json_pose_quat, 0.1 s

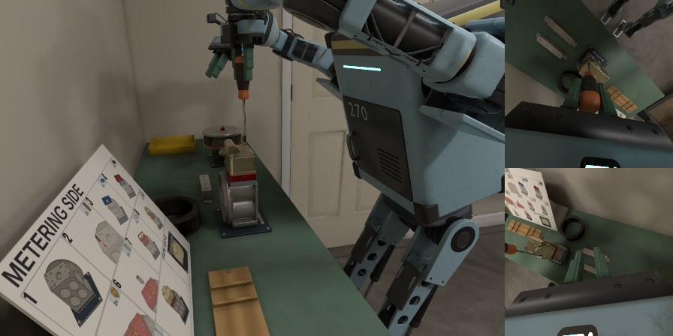R 466 -282 1213, 54 35 -76, 54 -84 0, 20. L 410 -71 1218, 0 -1 -100, -47 88 -1, 29. Base. Camera 556 735 1276, -19 -92 -35, -98 21 -3
{"right": {"position": [0.466, -0.282, 1.213], "rotation": [0.097, -0.902, -0.263, -0.329], "gripper": 0.020}, "left": {"position": [0.410, -0.071, 1.218], "rotation": [0.001, -0.243, 0.970, -0.003], "gripper": 0.029}, "base": [0.000, 0.000, 0.000]}

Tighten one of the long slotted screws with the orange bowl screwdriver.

{"left": {"position": [0.412, -0.071, 1.218], "rotation": [-0.002, -0.482, 0.876, -0.004], "gripper": 0.011}}
